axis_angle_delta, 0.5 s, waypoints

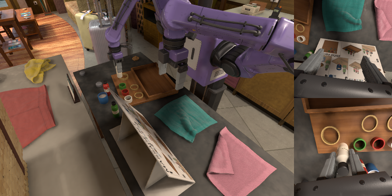R 396 -273 122, -1 -1 -100, 0 100 -1, 32. L 350 190 323, 0 0 -100, 0 100 0, 94. Base. Camera 652 572 673, -34 -65 -68, -87 49 -2

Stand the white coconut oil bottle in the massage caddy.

right position: 3.0 18.3 0.6; rotation: 1.00 0.05 0.04 0.6; gripper: 2.9
left position: 0.0 0.0 0.0; rotation: -0.74 -0.67 0.00 0.1
base: 0.0 0.0 0.0
